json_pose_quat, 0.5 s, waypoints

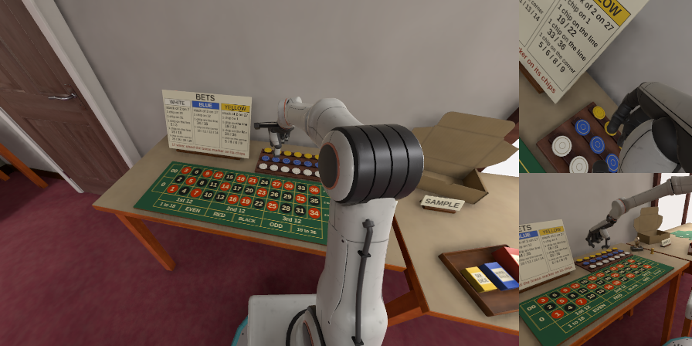R 742 77 129, 0 0 -100, 100 10 0, 29, tips 23 32 155, 23 102 157, 9 62 106, -14 57 93, -30 56 84. Base. Camera 25 155 662, 73 -1 -69, -2 -100 0
{"arm": {"position": [0.742, 0.077, 0.129], "rotation": [0.002, 0.672, 0.740, 0.002], "gripper": 0.029, "thumb": [0.023, 0.032, 0.155], "index": [0.023, 0.102, 0.157], "middle": [0.009, 0.062, 0.106], "ring": [-0.014, 0.057, 0.093], "little": [-0.030, 0.056, 0.084]}, "base": [0.000, 0.000, 0.000]}

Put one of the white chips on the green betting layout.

{"arm": {"position": [0.738, 0.074, 0.029], "middle": [0.009, 0.063, 0.106], "ring": [-0.014, 0.057, 0.094]}}
